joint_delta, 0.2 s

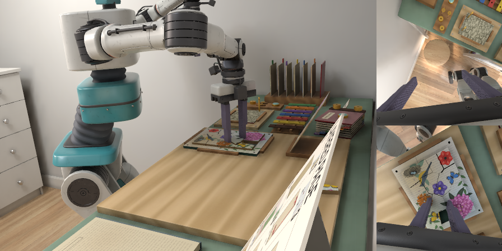R joints 97 48 -107 112 -90 77 -49, 418 -205 845, 0 0 -100, 93 38 0, 43. L joints 111 69 -84 113 -72 111 -132, 370 328 1054, 0 0 -100, 0 -100 0, 128. Torso joints 327. Base. Camera 208 -1203 1203, 7 95 -30, 99 -9 -7

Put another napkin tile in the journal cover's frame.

R499501499499499499498515 B500500500
